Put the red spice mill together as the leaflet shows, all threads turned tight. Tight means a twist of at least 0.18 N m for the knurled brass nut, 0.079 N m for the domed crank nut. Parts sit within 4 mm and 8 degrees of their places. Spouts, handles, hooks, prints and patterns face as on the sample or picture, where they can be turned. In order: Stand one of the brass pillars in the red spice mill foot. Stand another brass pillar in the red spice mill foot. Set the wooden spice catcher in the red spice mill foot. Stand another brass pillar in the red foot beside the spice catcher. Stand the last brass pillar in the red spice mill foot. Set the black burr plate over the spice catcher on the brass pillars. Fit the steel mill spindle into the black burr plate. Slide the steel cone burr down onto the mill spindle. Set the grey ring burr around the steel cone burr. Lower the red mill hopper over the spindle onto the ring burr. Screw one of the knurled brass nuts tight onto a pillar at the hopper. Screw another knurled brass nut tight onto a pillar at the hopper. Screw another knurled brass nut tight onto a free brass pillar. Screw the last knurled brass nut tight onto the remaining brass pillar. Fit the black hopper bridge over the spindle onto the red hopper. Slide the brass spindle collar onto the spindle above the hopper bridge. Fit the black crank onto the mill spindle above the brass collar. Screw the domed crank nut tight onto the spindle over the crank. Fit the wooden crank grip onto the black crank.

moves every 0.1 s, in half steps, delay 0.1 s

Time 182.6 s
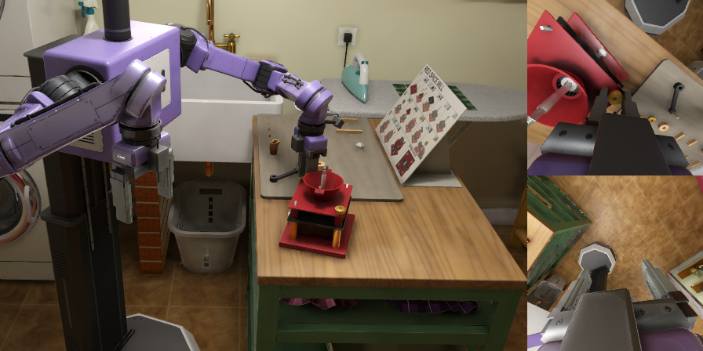C529 R455638470500600500447500415094e380621464 L537684585500600500460500592028e512643664

hold
L500500500
L502500501
L513500502
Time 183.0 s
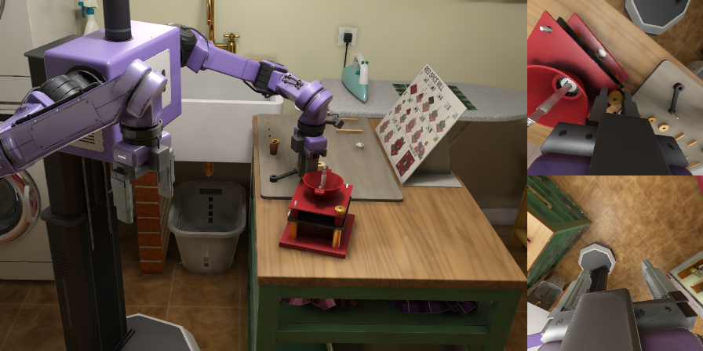C529 R455638470500600500447500415094e380621464 L537684585500600500460500592028e512643663

L527500503
L522500510e499504502
L504500512e495508511
L469500499
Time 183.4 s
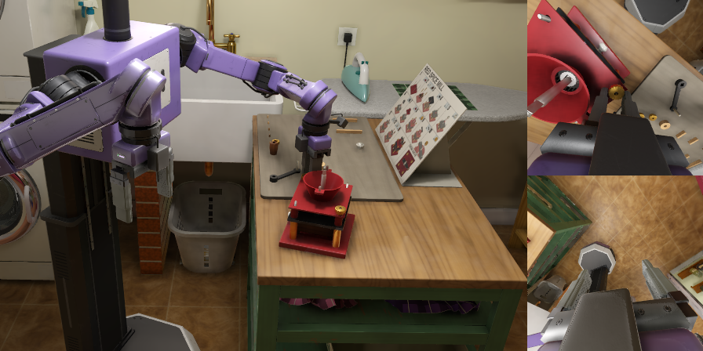C529 R455638470500600500447500415094e381621464 L540684586500600500460500592028e512643663

L442500483
L449500475
L480498479
L533500501e501504488
